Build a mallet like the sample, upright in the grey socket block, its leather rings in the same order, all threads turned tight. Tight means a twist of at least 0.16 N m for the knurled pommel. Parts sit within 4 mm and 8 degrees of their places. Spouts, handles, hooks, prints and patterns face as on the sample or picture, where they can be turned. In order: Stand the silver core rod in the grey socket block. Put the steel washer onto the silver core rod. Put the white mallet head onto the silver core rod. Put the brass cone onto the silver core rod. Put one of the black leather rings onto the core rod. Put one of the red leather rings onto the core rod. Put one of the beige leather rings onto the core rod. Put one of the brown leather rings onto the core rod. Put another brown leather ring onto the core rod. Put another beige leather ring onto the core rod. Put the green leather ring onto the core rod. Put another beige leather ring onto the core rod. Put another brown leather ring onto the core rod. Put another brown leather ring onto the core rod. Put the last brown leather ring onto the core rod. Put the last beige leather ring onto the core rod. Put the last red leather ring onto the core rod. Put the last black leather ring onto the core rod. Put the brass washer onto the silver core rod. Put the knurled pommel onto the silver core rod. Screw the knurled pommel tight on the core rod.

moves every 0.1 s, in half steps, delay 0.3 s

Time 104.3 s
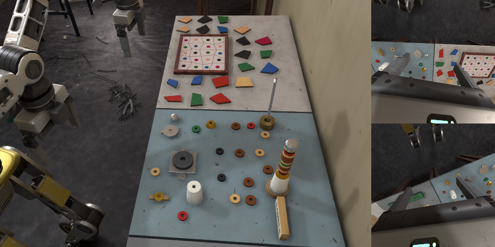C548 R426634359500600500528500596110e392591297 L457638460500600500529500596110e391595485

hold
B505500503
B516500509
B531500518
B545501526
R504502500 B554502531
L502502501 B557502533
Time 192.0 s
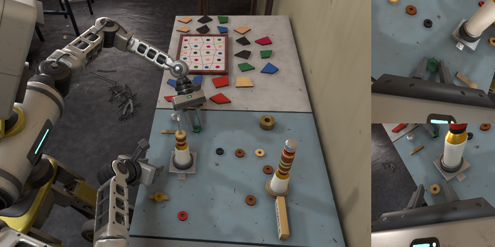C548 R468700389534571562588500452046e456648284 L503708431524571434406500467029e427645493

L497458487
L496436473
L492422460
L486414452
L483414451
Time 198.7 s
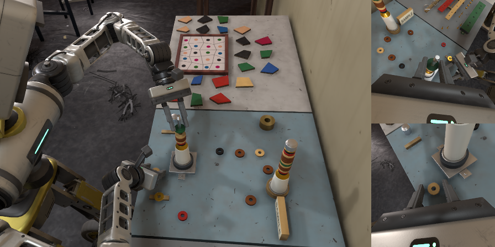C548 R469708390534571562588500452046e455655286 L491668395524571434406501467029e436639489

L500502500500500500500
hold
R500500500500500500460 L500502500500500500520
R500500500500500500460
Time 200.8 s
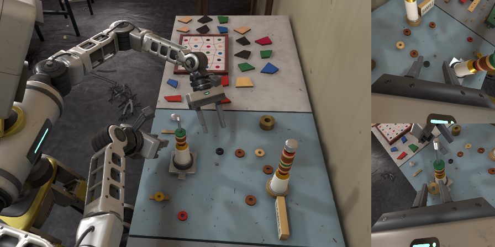C548 R478668389542571557580500441028e456627285 L519686408523571433406500467049e445645483

R524470515501502498500 L535534484
R516486513 L516522490
R507494508 L506510496
hold
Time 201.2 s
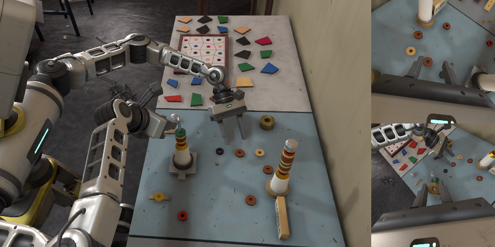C548 R485652391545571554577500436028e456618289 L535697405523571433406500467049e457651472

hold
hold
L500500500
R502502501
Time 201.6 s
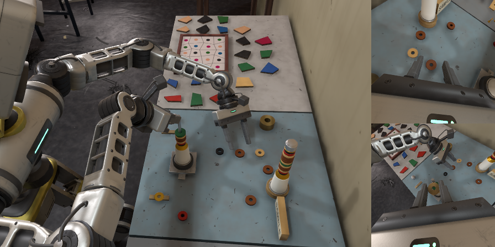C548 R487650392546570554577499436028e456618291 L537700403524571434406500466049e459652469

R504502505
R510502512
R517502520
R519502523
R517502520
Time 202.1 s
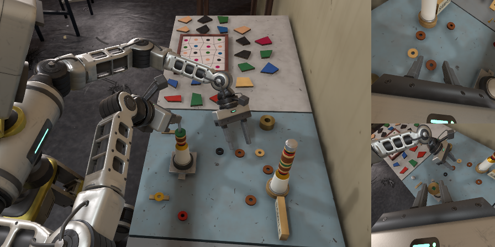C548 R488650393546570554577500436028e456618291 L537700403524571434406500466049e459652469

R510502512
R504508505
R501512503
hold
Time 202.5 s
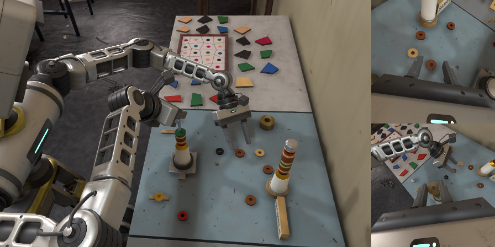C548 R491651398546570554577500436028e458618296 L537700403524571434406500466049e459652469

R500502500
hold
hold
R501508503492500507500 L501504498
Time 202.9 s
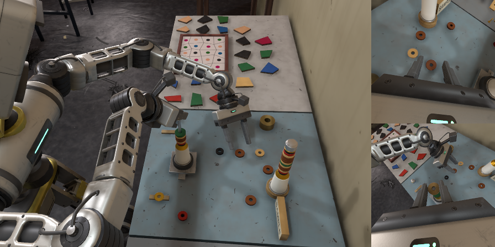C548 R492653398546570554577500436028e458619297 L537700403524571434406500466049e459652469

R503514504486500513500 L501510498
R503518504488500510500 L502520496
R502518501494500504500 L503528495
R501520498501502498500 L502528492
R501520498507500495500 L503524495
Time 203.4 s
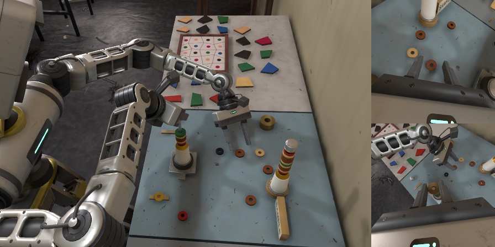C548 R492655398541577549577500436028e459619300 L537703403524571434406500466049e459653469

R499526497511500492500 L501516498
R497532496511500492500 L501512498
R496538498507500495500
R498542499e502518492
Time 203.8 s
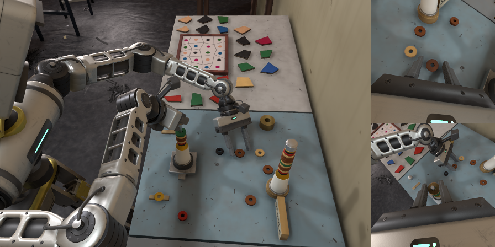C548 R492660398544573552577500436028e459622298 L538708402524571434406500466049e459656467

R500534500
R500520500
R500510500
hold
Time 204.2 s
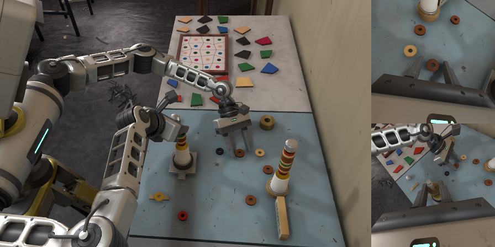C548 R492668398546571554577500436028e460626296 L538708402524571434406500466049e460656467

hold
R500502500500500500520 L500500500500500500460
L500500500500500500460
L500500500500500500460
hold
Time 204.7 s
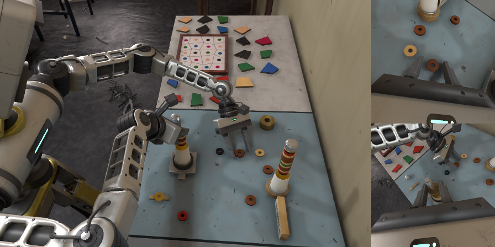C548 R492669398546571554577500436028e460627296 L538708402524571434406500466049e460656467

hold
hold
L500500500500500500461
hold
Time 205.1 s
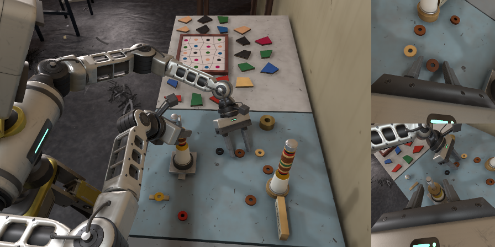C548 R492669398546571554577500436048e460627296 L538708402524571434406500466049e460656467

R497498496 L497494501
R492496489 L497480501
R489496474 L487460503
R489500452 L471438503
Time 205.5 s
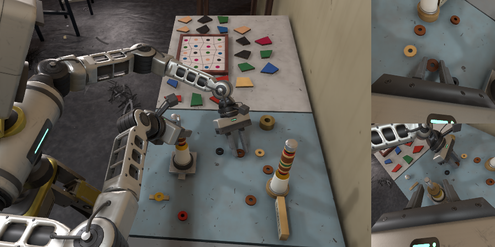C548 R492669398546571554577500436048e460627296 L538708402524571434406500466029e460656467

R507512434500502500500 L454424506
R536528426500504500500 L443420506e464454549
R561540430499508502500 L436424507
R571544436499510502500e486522466 L433424508
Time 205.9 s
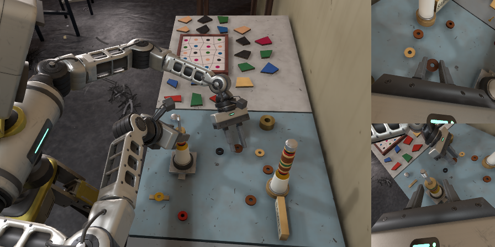C548 R490669392546570554576500436048e458627290 L535700402524571434406500466029e457652471

R577544443500510500500e490518477 L430426509
R581544447500510500500 L427426507
R583546453500510500500 L427428505
R585546458500512500500 L427428505
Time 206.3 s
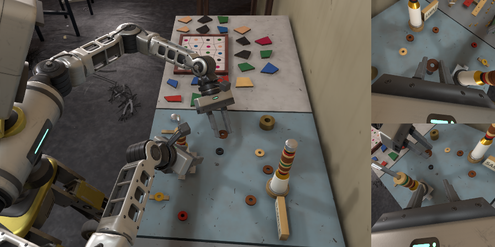C548 R503677375549571551572500431048e454633278 L519681404524571434406501466029e446642483

R586548463500512500500 L427428503
R585548470500510500500 L426430500
R580548476500508500500 L433436495
R567544483498506499500e513522536 L445444490
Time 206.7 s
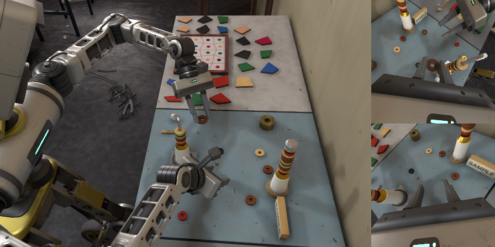C548 R521687366552571547567501425048e455640280 L503666405524571434406501466029e435638490

R548536491499504497500 L463458485
R528526499501502498500 L481476481
R513516500 L495490484
hold
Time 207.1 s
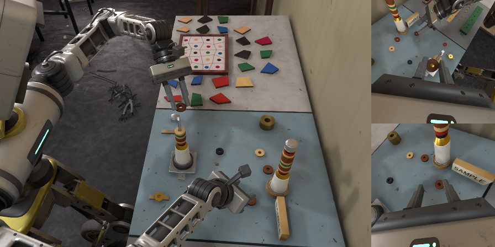C548 R536696361554571544563500422048e457644285 L491654404524571434406501466029e431636492

L500500500
R499500502
hold
L502500496
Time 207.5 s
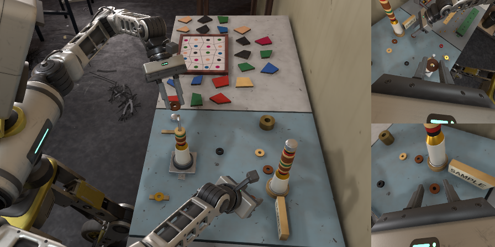C548 R540700361555571544562500422048e458647288 L488651402524571434406500466029e432634491

L504500488
L508502480
L510502471
L510502471
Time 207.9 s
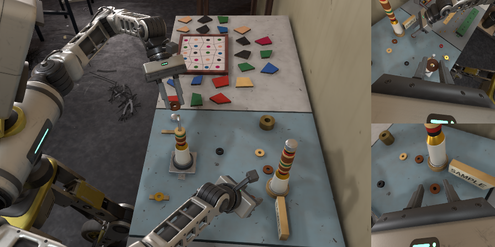C548 R540700361555571544562500422048e458647288 L488651401524571434406500466029e432634491

L507500479
L503504490
L502510496
L500510500
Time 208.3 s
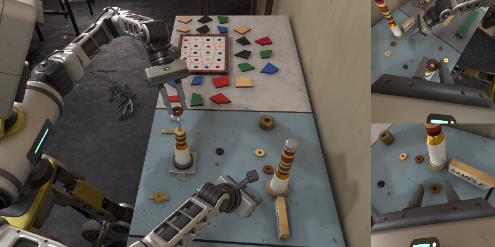C548 R540700361555571544562500422048e458647288 L491651396524571434406500466029e438634488

hold
L500500500
L500500500
hold
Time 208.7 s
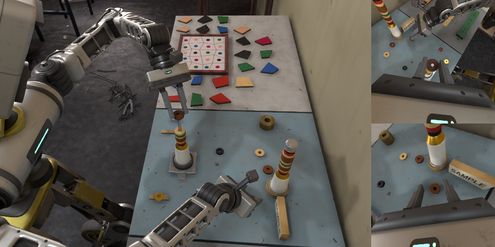C548 R540700361555571544562500422048e458647288 L491652395524571434406500466029e438634488

R500502500 L501504498504500502500
R502506501 L502510496513500505500
R504516502 L502516496515500506500
R504526505 L500518496512500504500
R504528505 L501520498504500502500
R504526505 L499520502496500498500
